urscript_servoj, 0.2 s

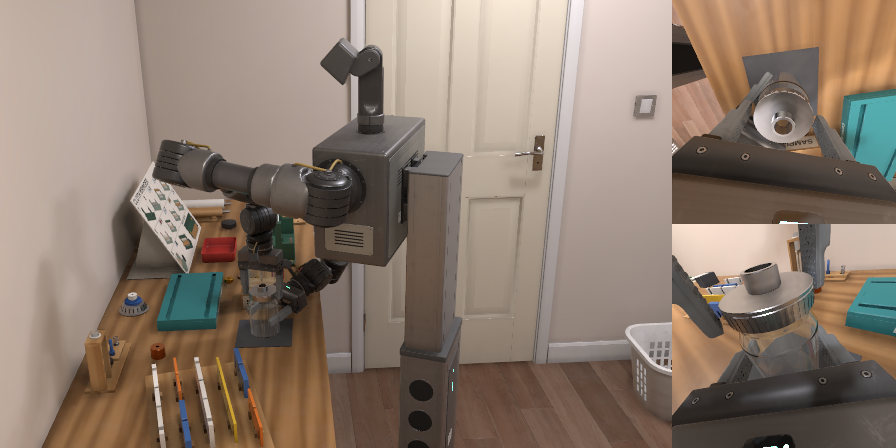R joints 36 28 -111 111 34 -16 -150, 336 59 57, 41 88 -24, 91 -42 0, 79. L joints 97 -1 -118 126 -63 -10 -55, 333 52 125, 0 0 -100, 100 4 0, 86. Torso joints 851. Base. Camera -464 1656 1016, 32 -87 -37, -94 -34 -1
servoj([0.6244, 0.4841, -1.9422, 1.9341, 0.5915, -0.2821, -2.6152]) # right
rq_move(71) # right
servoj([1.6957, -0.0176, -2.0556, 2.1979, -1.0939, -0.1695, -0.9635]) # left
rq_move(56) # left
set_torso([0.851])
set_base([0.000, 0.000, 0.0000])

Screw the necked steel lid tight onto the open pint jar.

servoj([0.6242, 0.4826, -1.9422, 1.9317, 0.5908, -0.2817, -2.6138]) # right
rq_move(90) # right
servoj([1.6930, -0.0200, -2.0510, 2.2021, -1.1056, -0.1776, -0.6233]) # left
set_base([0.000, 0.000, -0.0005])
